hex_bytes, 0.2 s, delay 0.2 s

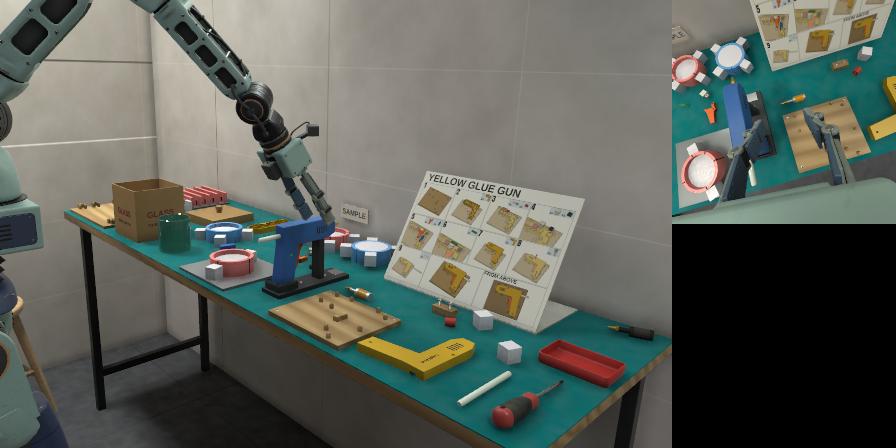R -38 310 1252, 43 85 30, 64 -5 -77, 67. Base. Camera 520, 1 26 97, 100 -2 0

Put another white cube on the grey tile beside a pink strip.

7BFA328477B085F8857CD800800800
